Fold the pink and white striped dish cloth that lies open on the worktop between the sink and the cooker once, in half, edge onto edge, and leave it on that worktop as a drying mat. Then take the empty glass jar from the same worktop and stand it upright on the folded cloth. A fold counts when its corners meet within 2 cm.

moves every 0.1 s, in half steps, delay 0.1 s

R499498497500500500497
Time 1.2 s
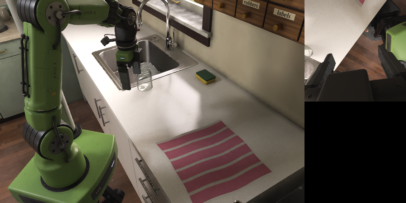C538 R472623437500600500471500404094e436540388

R507502492
R522506484501498498491
R545514471499494496500
R567524457500492494493
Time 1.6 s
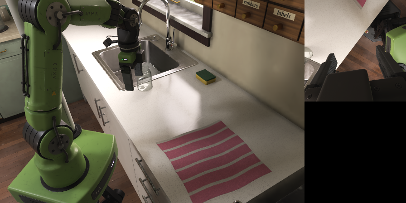C538 R479625434502600500473500404079e438541388

R583530447500490494500
R589532441500490494494
R591530442499490491500
R590530444499490491493
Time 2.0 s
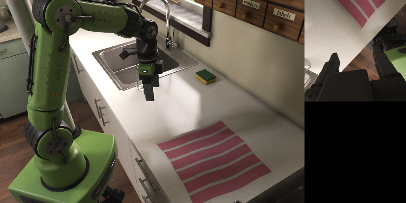C538 R496631424506600500479501402073e445543389

R590532444499490491500
R591532442499490491494
R588532443501490492500
R590530444501490492493
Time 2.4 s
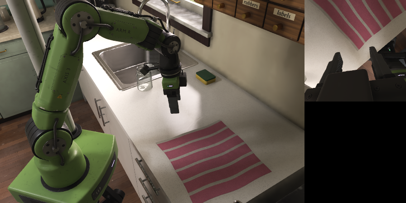C538 R517639411511599500488502401054e456548390

R590530444499490491500
R591530442499490491494
R588532443501490492500
R588532443501490490493
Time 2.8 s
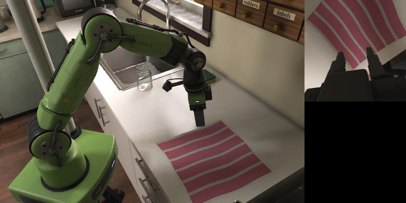C538 R534645401516599500494501400047e469556388

R588530443499490489500
R590530444499490491494
R590532444501490492500
R590532445501490492494
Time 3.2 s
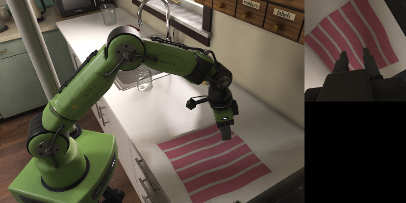C538 R556653388522598502503501400028e482567382

R585538446499490491500
R582548449499490489500
R571562458501490490500
R557572466501490490500
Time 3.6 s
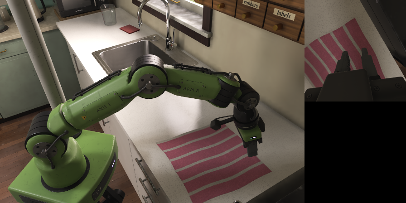C538 R572665379527596503510501401028e494585375

R539568477501490492500
R523552487500492494500
R512528496
hold
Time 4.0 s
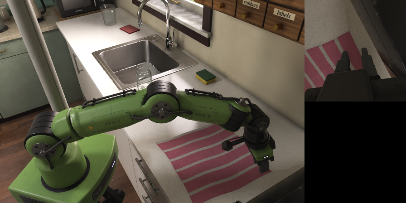C538 R577674376530595505515500401028e498597372

R496500499501500498500
R496496499
hold
hold
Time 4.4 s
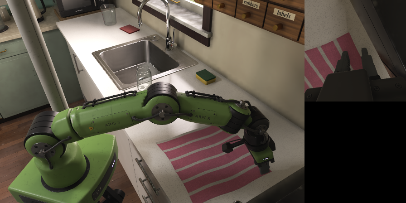C538 R577675376531595505515500401028e498597372

hold
R496496499
R494494498
hold
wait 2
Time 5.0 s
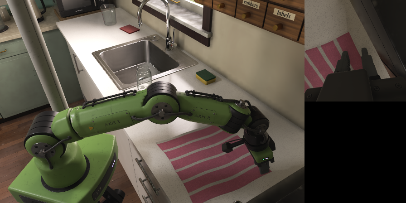C538 R577674376531595505515500401028e498596372

R502516501
R507534504
R511546506
R511546506
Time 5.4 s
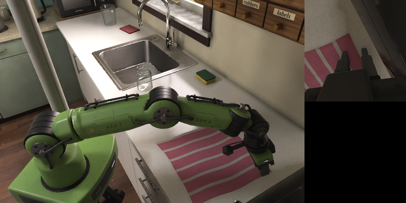C538 R579682377530595505515500401028e499603371

R506540502500498500500
R501528503501498498492
R497512503
R494506506500500500485
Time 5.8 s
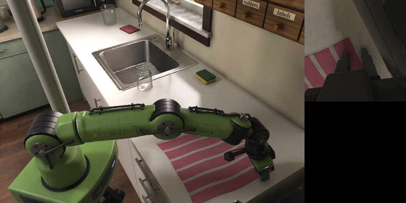C538 R580686378531595505516500401028e500610371

R494506511
R495506515
R496506507498500499493
R495506503500500500494
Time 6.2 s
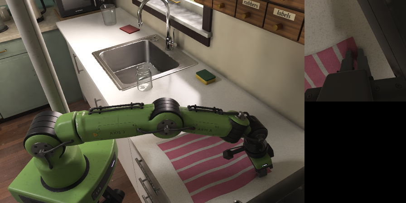C538 R580686380531595505516500401004e500610373

R495506496499500502495
R495506496499500502500
hold
hold
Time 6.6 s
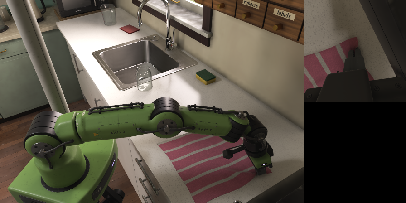C538 R580686380531595505516500401002e500610373

R494496500
R492478504
R491452516500496500500
R484428530500492500500
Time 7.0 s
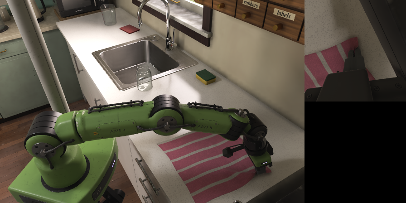C538 R579681382531595506518500402002e500606374

R476420547498488499500
R473424556498486499500
R473430563494484498500
R473432563490484499500
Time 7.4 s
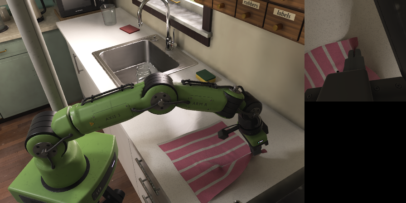C538 R575668393531595506526498403002e495591381

R472434565486482497500
R471438568483482494500
R469448570480482491500
R468458572478482491500
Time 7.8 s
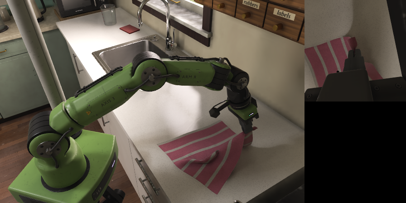C538 R569655407534594499538486408002e488582393

R468484572476482490500
R470516572477482488500
R470542570477482486500
R471548568475482485500
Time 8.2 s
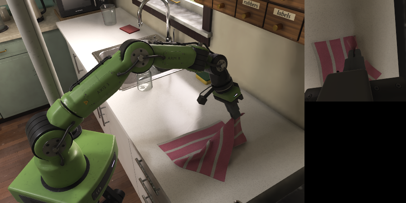C538 R563658422542590489547468418002e480582409

R472550565475484485500e461550586
R474554561474484483500
R477550551478486484500
R481540538481490487500
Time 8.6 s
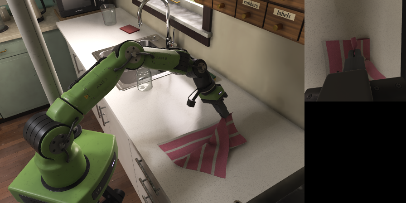C538 R558669434553582480551449431002e472592425

R489524522488494492500
hold
hold
R497496497
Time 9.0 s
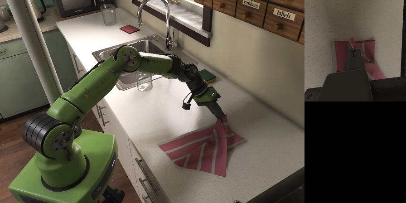C538 R557672437557579477551444435002e469597429

hold
hold
R495506503499498497500
R493518508496498494500
R491530516492496493500
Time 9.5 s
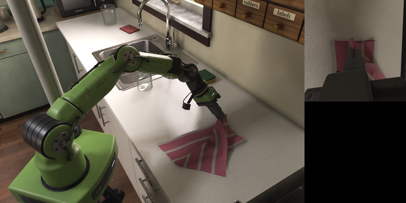C538 R557674438558578477551443435002e469598430

R491536522490496492500
R491536520492496493500
R492530516494496494514
R495518509
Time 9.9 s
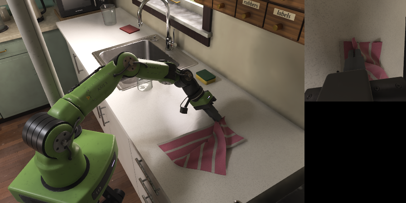C538 R556681442562574474550437440002e466607434

hold
hold
hold
R493490508
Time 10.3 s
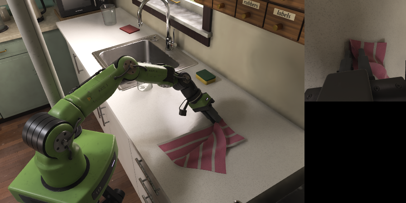C538 R555683443563573473550436441016e466609434

R487482521500500500507
R477460520499496504500
R466436506501490511505
R467428479500482519500
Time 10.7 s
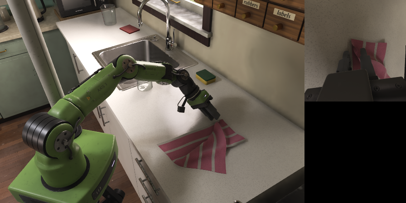C538 R552678446562574474552437443028e463601435

R473440453501478523500
R485462432502476526500
R494482424501476528500
R499496422501476528500
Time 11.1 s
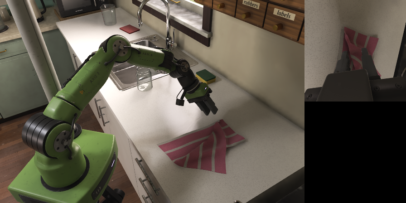C538 R548668437552584484570447452028e465584426

R499498422501476528500
R497498419501476528500
R497496419501474528500
R497496419501474528500
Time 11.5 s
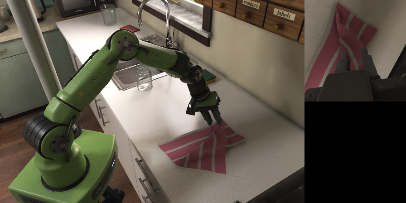C538 R548668420537593492586463466028e474578414

R497496421501476528500
R497498419499476527500
R497498419500476525500
R497506419502476526500
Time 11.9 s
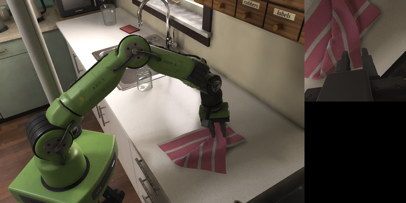C538 R549668404519598497597481482028e484579400

R497518421502476526500
R497524434501480522500
R497522453501486515500
R496514473
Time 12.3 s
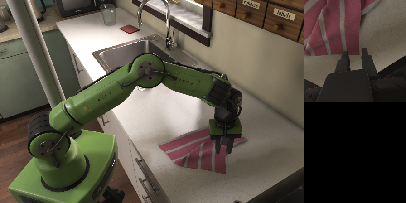C538 R549672390502600500600498498028e492586386

R496504488499498502500
R496498499500500500500
hold
hold
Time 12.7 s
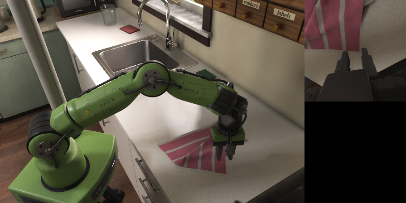C538 R549673387500600500600500500028e493587385

R498506499500504500500
R499520502500508500500
R502538507500514500500
R504550508500518500500
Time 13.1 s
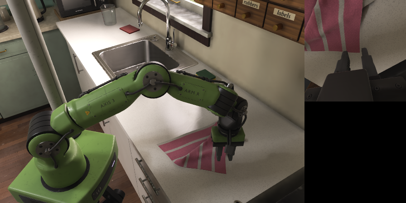C538 R549676388500600500600500496028e494590385

R502548507500516500500
R501536503501510498500
R499526502501506498500
R497520501500502500492
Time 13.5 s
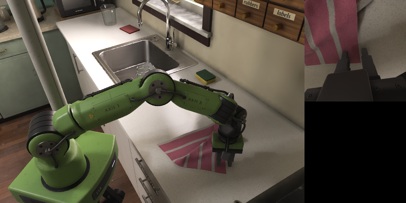C538 R550686389500600500599500486028e496596386

R494514500500500500500
R490504499500500500485
R485504499
R483504501
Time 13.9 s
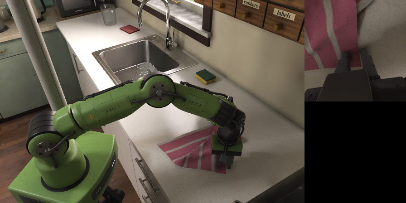C538 R549687389500600500599500485024e496596387

R487504500501500498492
R492504499500500500494
hold
R498504499500500500495
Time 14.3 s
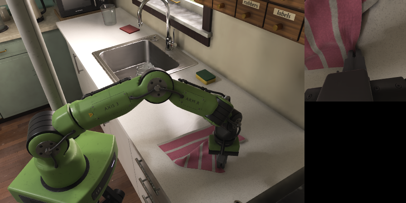C538 R547687390500600500599500485004e495595388

hold
hold
R496500499
R496484501497502497500
R492464506496508492500
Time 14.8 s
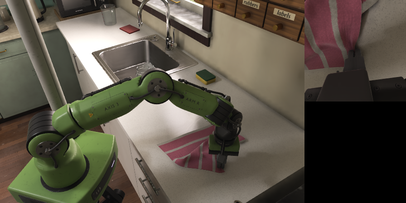C538 R547687390500600500599500485002e494593389

R483440513493514489500
R472428520490520486500
R461428527487524483500e436432573
R453434533485526480500
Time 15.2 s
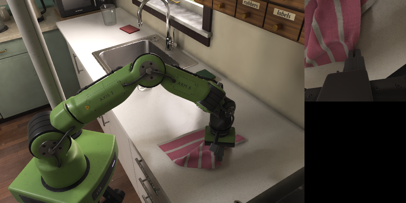C538 R543674394510599493595489472002e485580399

R451446534485528480500
R450456536485528480500
R448466536485528480500
R448472537485528480500
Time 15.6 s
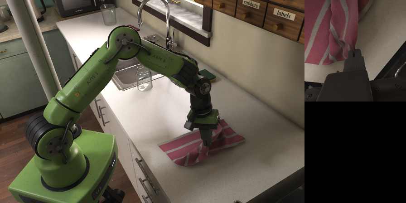C538 R534666400520596482587474458002e468570413

R446482537485528480500
R443492538485528480500
R439502539485528480500
R437510538485528480500
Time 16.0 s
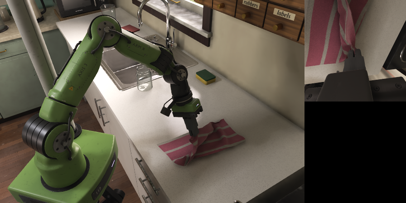C538 R523663408528590468572458445002e454569424

R434522535487526481500
R434532533487526481500
R439544526489524484500e455550553
R445548520490520486500
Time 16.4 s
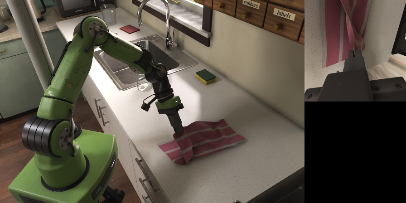C538 R508670416533582452552442437002e444576434

R458542511493514489500
R472528508496510494500
R487512502499506497500
hold
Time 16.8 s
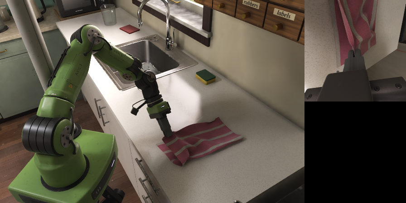C538 R502677418533578447544437436002e440582439

R498498499500500500500
R498498499
hold
R494506500499502497500
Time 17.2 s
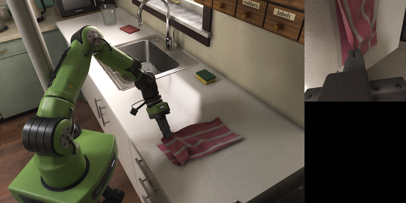C538 R502677418533578447544437436002e440583439

R485520501497506495500e504518508
R480530504496508494500e505526510
R480530504496510492514e507530511
R485522501496508494500e503526509
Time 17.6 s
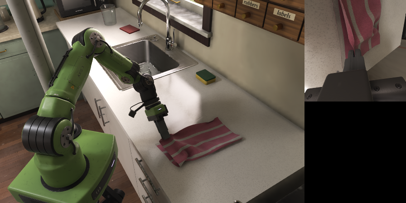C538 R500681419533576444540435436002e441587440

hold
R496500499
hold
hold
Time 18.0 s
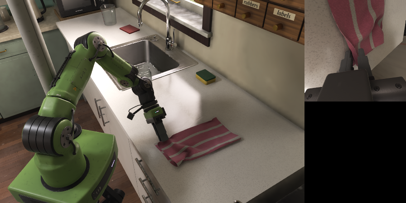C538 R498684419533574442537433436016e441588441

hold
R499500497509500505500
R499502497522500511500
R501504498532500517500
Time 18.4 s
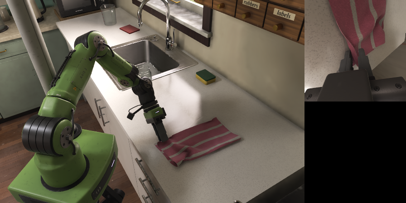C538 R498684419529581449540441430016e443585439

R501504498536500518500
R497504501535500520500
R497502503534500520500
R492502510534500518500
